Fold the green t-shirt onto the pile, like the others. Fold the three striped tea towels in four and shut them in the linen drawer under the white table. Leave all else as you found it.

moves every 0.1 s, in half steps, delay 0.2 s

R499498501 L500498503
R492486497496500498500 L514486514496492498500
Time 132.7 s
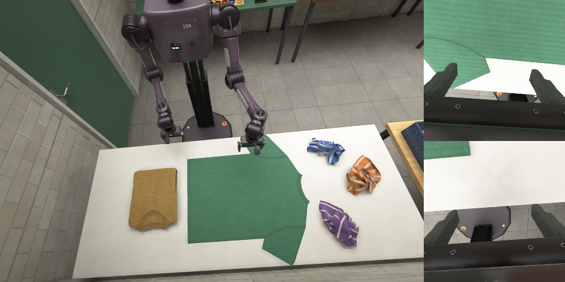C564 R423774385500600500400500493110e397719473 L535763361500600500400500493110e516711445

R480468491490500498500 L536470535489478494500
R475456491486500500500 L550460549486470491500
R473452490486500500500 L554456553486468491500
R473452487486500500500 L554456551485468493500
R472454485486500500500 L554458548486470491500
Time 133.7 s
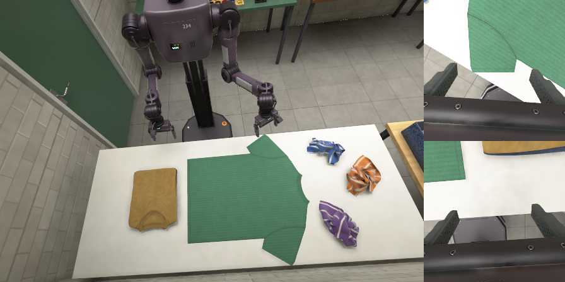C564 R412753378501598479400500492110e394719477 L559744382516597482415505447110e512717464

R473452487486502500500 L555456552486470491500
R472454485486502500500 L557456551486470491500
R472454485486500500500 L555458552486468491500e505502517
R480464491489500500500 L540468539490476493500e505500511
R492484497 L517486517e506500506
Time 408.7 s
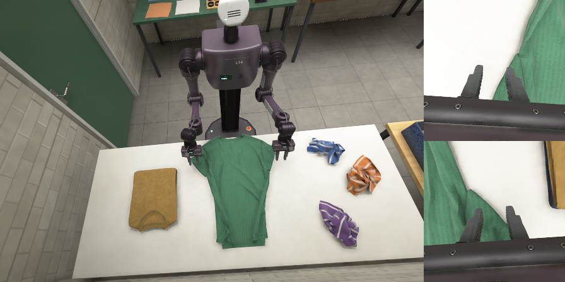C564 R453780347501591460400500498034e455761452 L579780351501591460400500497034e564761456

hold
hold
hold
hold
hold
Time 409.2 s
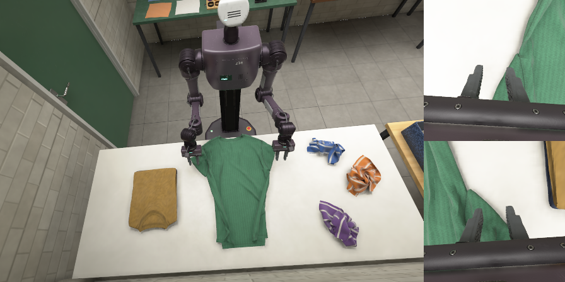C564 R453780347501592460400500498034e454761452 L579780351501591460400500497034e564761456

hold
hold
R500500503e510490502 L500500503e501490501
Re515480505 Le503480506
Re520472506 Le504472507
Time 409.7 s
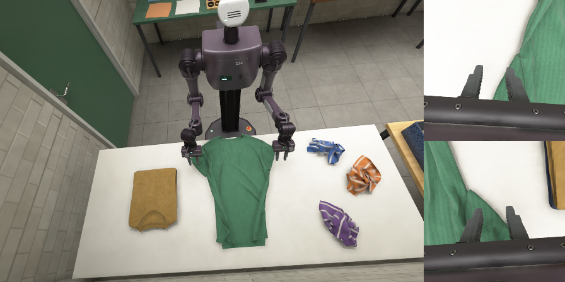C564 R453780347501592460400500498034e455761452 L579780350501592460400500497034e564761456

Re523468506 Le504468507
Re525464506 Le505466509
Re527462508 Le505464509
Re525460506 Le504462507
Re524460505 Le504464507
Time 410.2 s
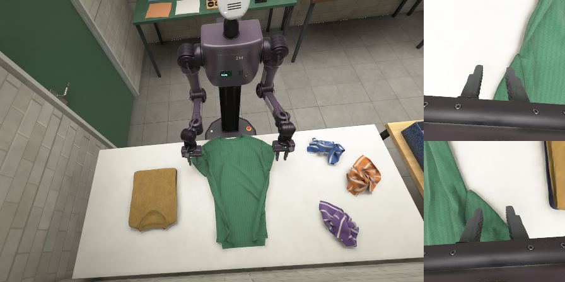C564 R453780347501592460400500498034e460753454 L579780350501592460400500497034e565753459

Re521464502 Le504466504
Re517470500 Le506472503
Re511476500 Le504478502
R500496503 L500496503
hold
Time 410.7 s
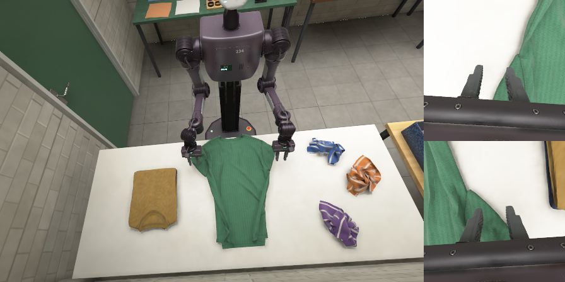C564 R453780347501592460400500498034e466743456 L579780350501592460400500497034e566743461

R499498501
hold
hold
hold
R498502530508500500500 L495502535508500500500
R496504554517500500500 L490506568517500500500
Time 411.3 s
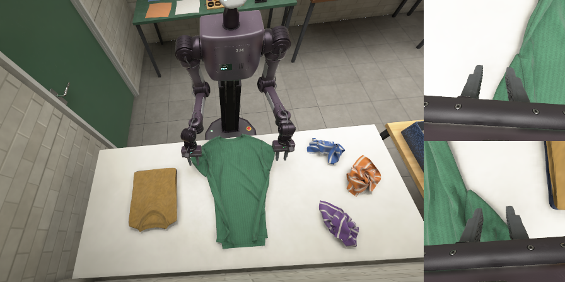C564 R453780347501592460400500498034e467741457 L579780350501592460400500497034e566742461

R494504564520498500500 L486506580520500500500
R496506565521498499500 L486504580520500500500
R496506562521500499500 L488506578521498499500
R496506556520500500500 L490506571520498500500
R499502534511500500500 L495504544513500502500
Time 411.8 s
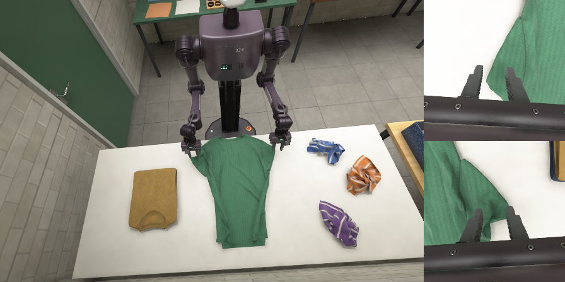C564 R452782362501597475400500497034e459742462 L576782369501597475400500497034e565741470

R500500511 L498500516
L500500503
hold
hold
hold
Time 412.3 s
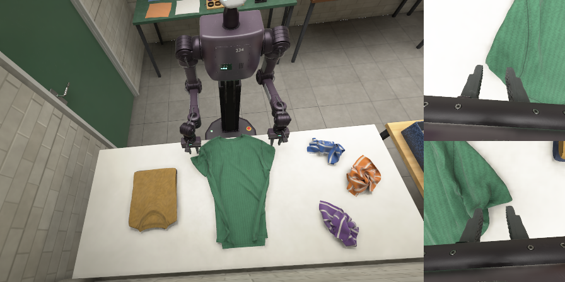C564 R451783367501598482400500497034e454742465 L575783376500598482400500497034e565740475

R499528499 L496526501
R497558494 L494556500
R496566493501498501500 L494568497
R496562493 L494564497501500499500
R497548497500500500500 L496546501
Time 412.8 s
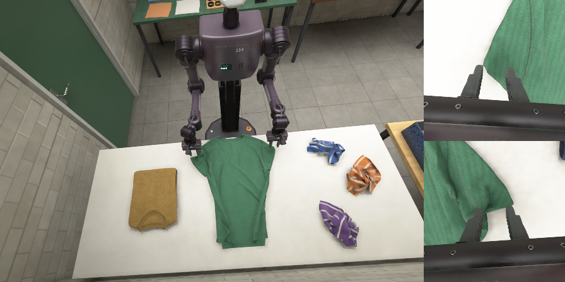C564 R451789367501598482400500497034e458742464 L575789376500598482400500497034e566740476

R499530501e524494493 L497530503
R500522503 L500524503
R500522503 L500522503
R499514501
L500502500
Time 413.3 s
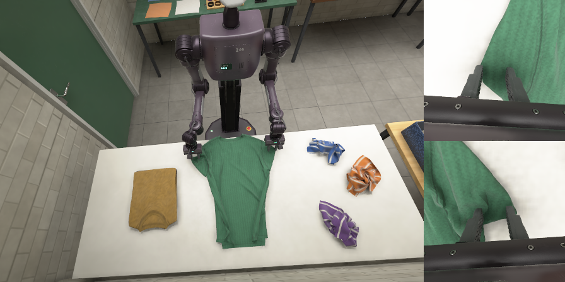C564 R451802365501599483400500497034e465741462 L574802376501599483400501497034e569740475

hold
hold
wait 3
R499502501
hold
hold
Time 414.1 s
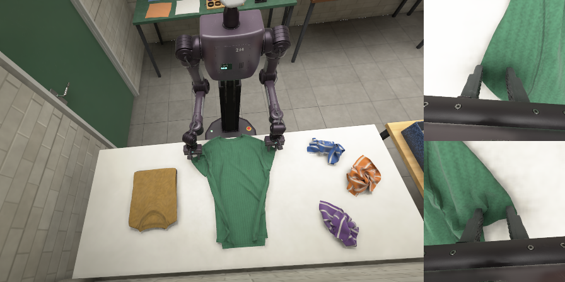C564 R450803365501599483400500497034e466741462 L574803376501599483400500497034e569740475

hold
L499500501
R500502500 L499502501
R500504500
L500502503
R500504503
hold
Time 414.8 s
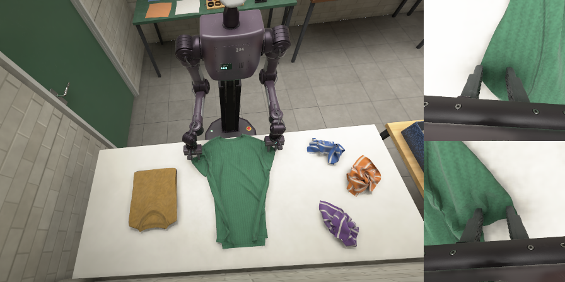C564 R450804365501599483400500497034e466741462 L574804376501599483400500497034e569740475

L500502500
L500504500
hold
R499506501500500500492 L500502503500500500492
hold
R500504503
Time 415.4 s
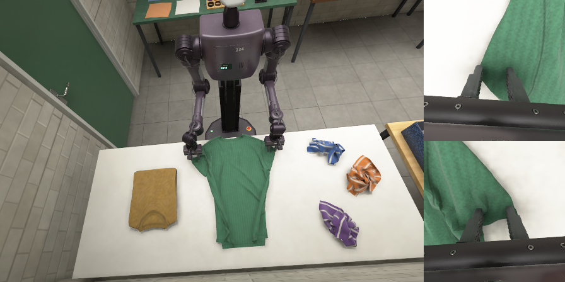C564 R450804365501598483400500497034e466741462 L574804375501599483400500497034e569740475

hold
hold
hold
R500504503501500501492 L500504503500500500492
hold
hold
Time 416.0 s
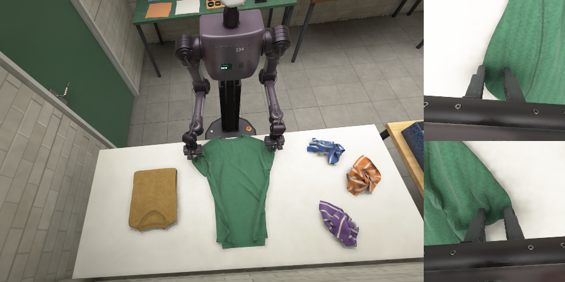C564 R450804365501598483400500496027e467741462 L574804376501599483400500497026e569740475

hold
R497504503500500500492 L501502501500500500492
hold
L500504503
R500504503
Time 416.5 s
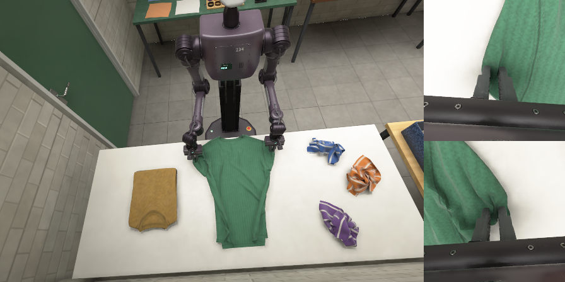C564 R450804365501599483400500496011e466741461 L574804376500599483400500497011e569740475

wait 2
R500504503500500500496 L500504503501500499496
hold
R500504503500500500496 L501504501500500500496
hold
R498504504501500501497 L500504503500500500497
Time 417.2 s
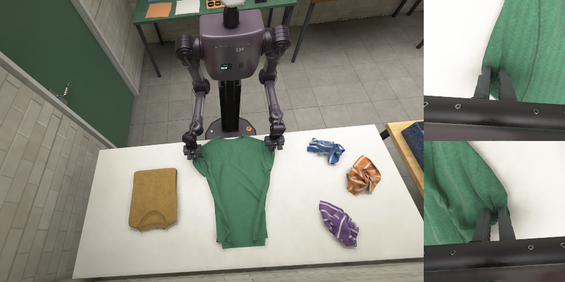C564 R450804365501598483400501496011e467741461 L574804376501599483400500497011e569740475

hold
hold
R500504503
hold
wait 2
Re490500507
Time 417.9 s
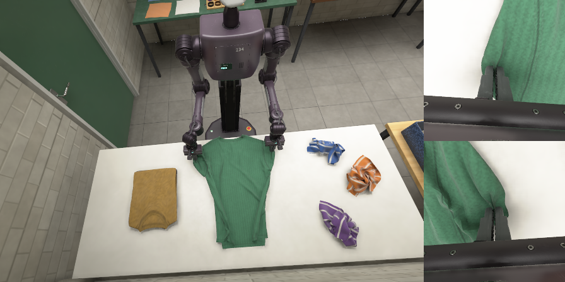C564 R450804365501599483400500496003e466741461 L574804375500598483400500497004e569740475

Re481500510
Re484502510
R496498510 L500498508
R487484529500502500500e492498532 L501482524500498497500
R484476544497502500500 L502474537
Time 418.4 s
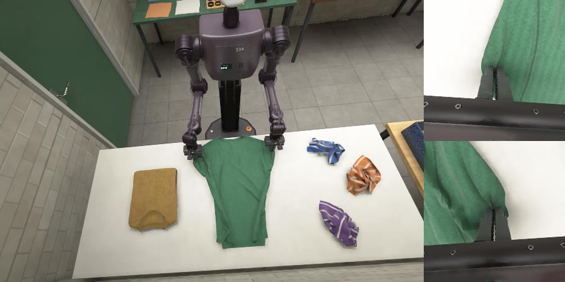C564 R450804365501599483400500496003e463741463 L574804376500598483400500497004e569740475

R486484544 L501484541
R492496541 L498498538
R494502537 L499502534
R492504532 L501502533
R492504532 L501502533
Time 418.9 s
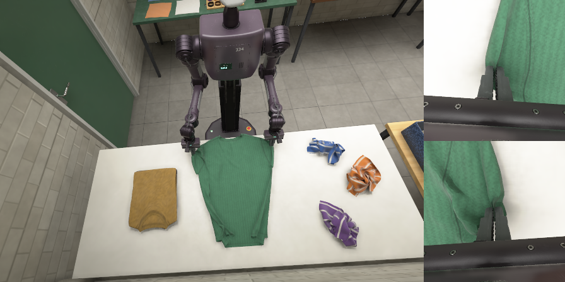C564 R447800375501598482400500497003e464739473 L574800384501598483400501496004e569738483

R494502531 L501502530
R497500520 L500500517
hold
R500500500 L500500500
hold
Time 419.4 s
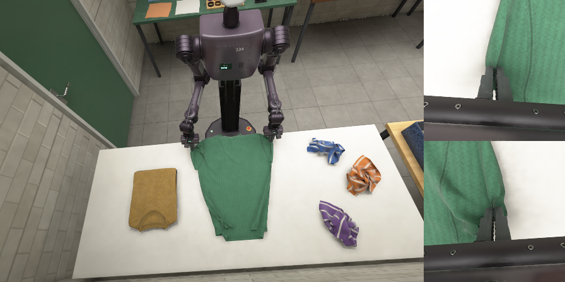C564 R446801382500598482400500497003e467737479 L574801391501598483400501496004e569735490

hold
hold
L500500503
L500500503
L500500503
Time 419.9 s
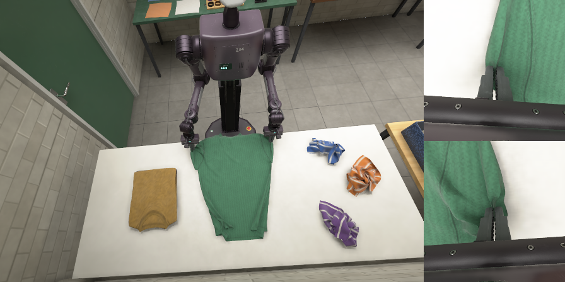C564 R446801382500598482400500497003e467737479 L574801391501599483400501496004e569735490

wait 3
L496472501496500496500
L489444500492502494500
L479438501492502491500
L467442501493500490500
L458448499493502490500
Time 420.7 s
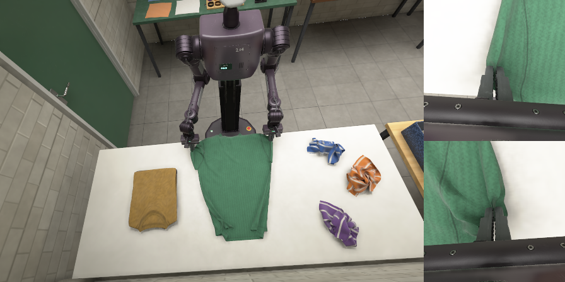C564 R446801382500598482400500497003e467737479 L573795391504598480400503497004e573734493

L448452497495502491500
L439460500497500491500
L434468500497500491500
L431478500497502491500
L425486500499502490500
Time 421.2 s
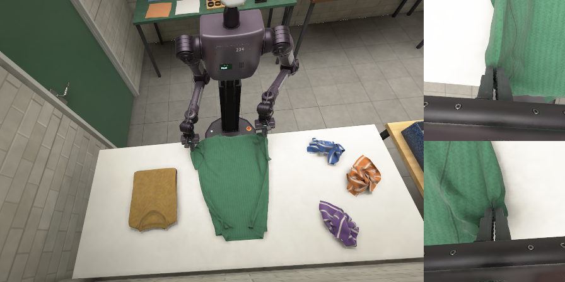C564 R446801382500598482400500497003e467737479 L560781391513596474401513497004e604730479

L424494498502500490500
L422504497502500490500
L426514498503500492500
L431522497503500492500
L436532500506500492500
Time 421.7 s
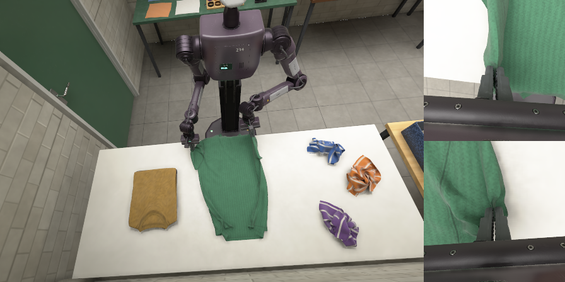C564 R446801382500598482400500497003e467737479 L540779390523594473403523497004e605732451

L445540500506498492500
L456546500506498492500
L465552501507498490500
L476556501507498490500
L484554501507498493500
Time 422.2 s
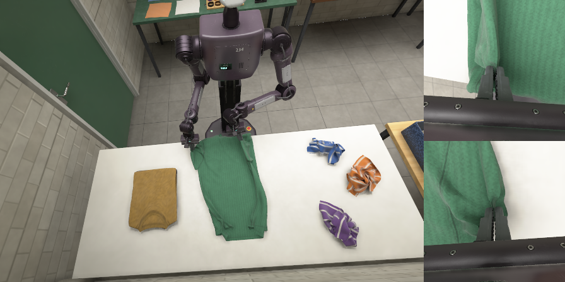C564 R446801382500598482400500497003e467737479 L525788390530593478405531497004e589736440

L493534501
L500510503501500499500
hold
hold
hold
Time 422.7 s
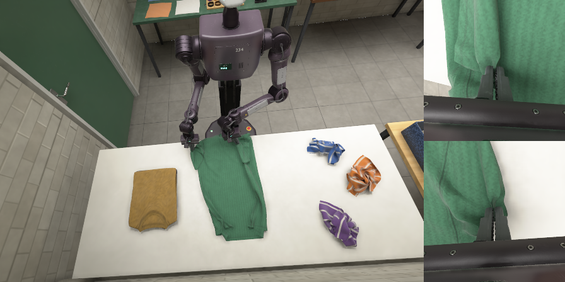C564 R445801382501598482400500497003e467737479 L520800389537591484407537497004e580737438

hold
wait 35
L494500500
L489500500500500500517
L490500501
hold
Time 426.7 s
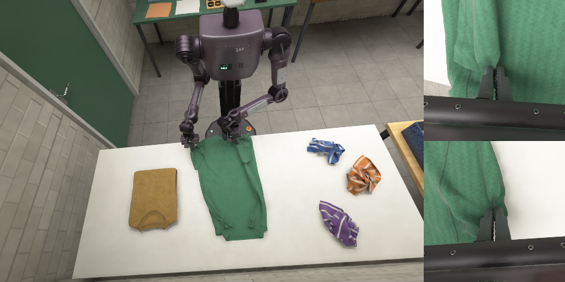C564 R446801382500598482400500497003e467737479 L519800389537591484407537497004e580737438

hold
hold
hold
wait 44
L499492501499500501500
L490460501496500504500
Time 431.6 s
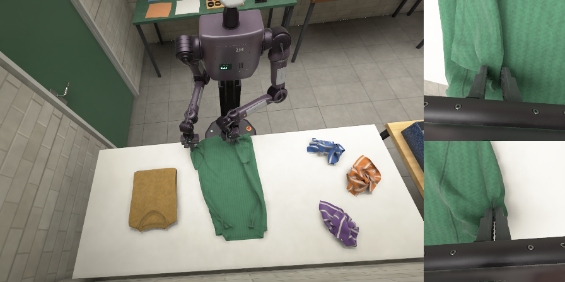C564 R446801382501598482400500497003e467737479 L518800389537591484407537497021e578737438

L490430498493502507503
L523436492491502511500
L560456484493502515506
L578466480494502517500
L580468479493500515504
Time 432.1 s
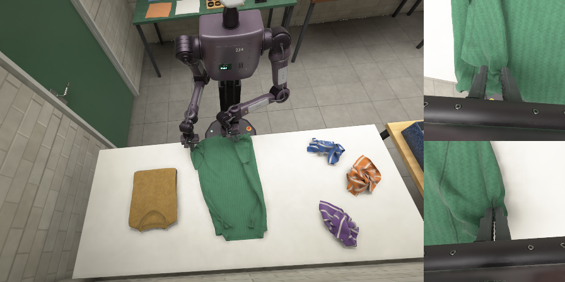C564 R445801382501598482400500497003e467737479 L519789388532592479405532497024e584737438

L577468479493500515500
L575466478493502515504
L574466479491502517500
R500494503 L571466479491502514500
R504468502496500504500 L557474479491500508500
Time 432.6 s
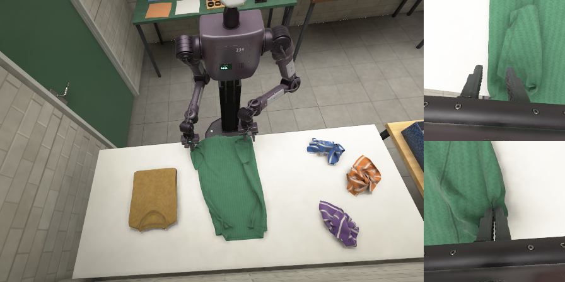C564 R446801382500598482400500497003e467737479 L540779382516595473401515497035e599735456

R510442502493500507500 L540484475493500504500
R521434502491500508500 L530488474493500501500
R531436501491500508500 L530488474494500500500
R545440501491500508500 L529488475494500500500
R557444501491498508500 L529486475493500501500
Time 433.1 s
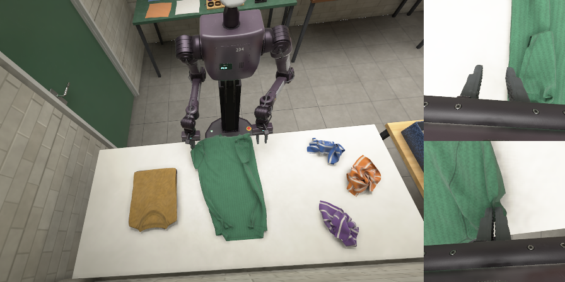C564 R448791382496597477400495497003e458736485 L555773375507594466400507497035e594736472

R566452503493498507500 L532486475493500501500
R572458503496498507500 L532486475493500501500
R578468503497500508500 L532488475493500501500
R583476503497500508500 L532488475494500503500
R586484503498500507500 L532486475494500503500
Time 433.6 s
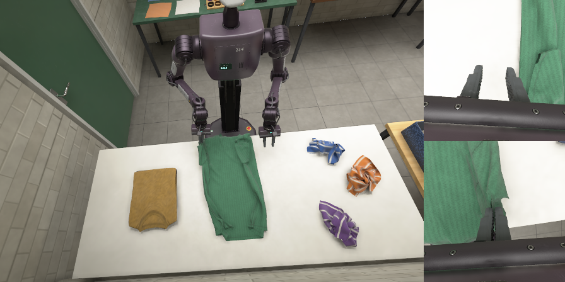C564 R463778383489595471401487497003e422731472 L563770368506592461400506497035e586738474

R588492502500500508500 L533486477493500501500
R589502503501498507500 L533486477493500501500
R589510503501498507500 L532488478493500501500
R583520503503500509500 L522490485
R576530502505502509500 L514494492496500501500
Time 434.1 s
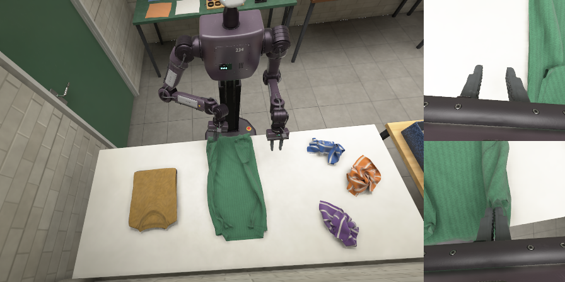C564 R487774384479593469403477497003e419730442 L572767360504589455400503497035e574740472

R566540503507502507500 L506496497
R559546504507502507500 L501498501500498503500
R548552504507502507500
R537556504508502509500
R524562502508502509500 L499498501499500501500
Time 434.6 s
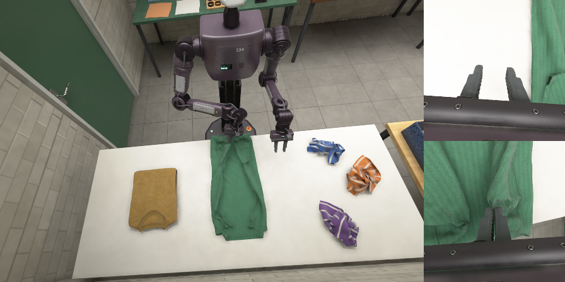C564 R506783384472592474405470497003e440735431 L576765357503588453400502497035e568741470

R516560502507502507500 L499498501500500503500
R506536503504502504500 L497498503
R500510503
hold
hold
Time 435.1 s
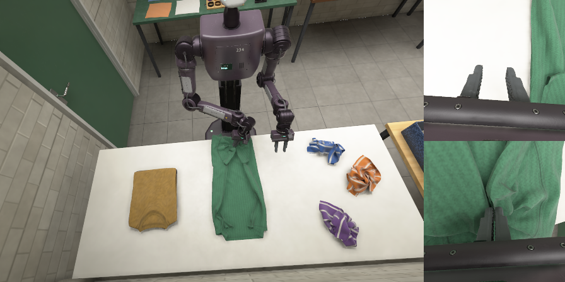C564 R514799384463591482408462497003e453737431 L576765357501588453400500496035e565741470

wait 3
L497498503
hold
hold
L499498501
hold
R510498502
R532496502
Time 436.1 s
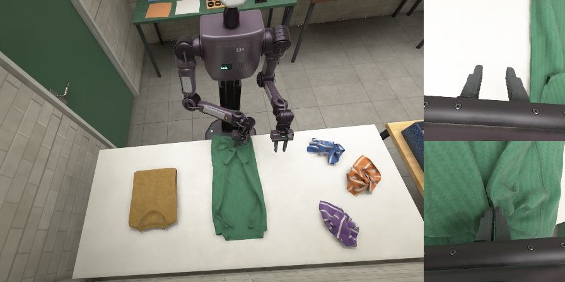C564 R514799384463591482407462497003e453737431 L576765357501588453400500496035e565741470

R538494502500498500517
R520496503
hold
hold
hold
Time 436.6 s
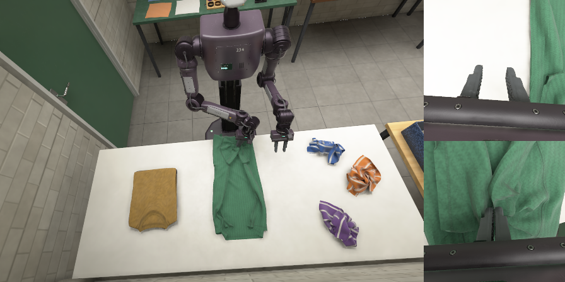C564 R520798384463591482407462496003e458736430 L576765357501588453400500496035e565741470

hold
R504480502497500497500
R516442502494498494500
R503430489493498490503 L490500498
R471450467492498489500 L475504491501502499500
